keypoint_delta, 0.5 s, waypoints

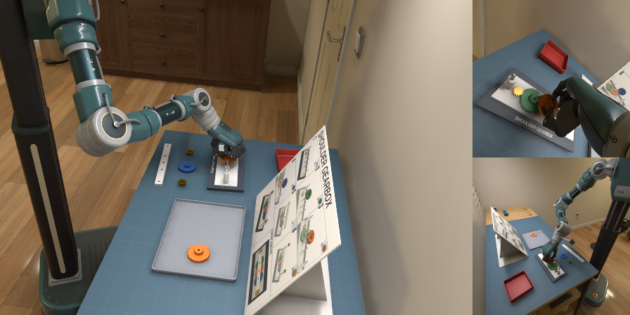R 26 759 1099, 0 100 0, 100 0 -3, 6, tips 18 32 106, 19 62 108, 6 43 68, -10 40 61, -21 40 55. Base. Camera 801, 4 57 82, 100 -7 0

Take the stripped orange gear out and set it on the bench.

R485441519506500499494500500t501507497i501492496m500501495r500501497l500502496
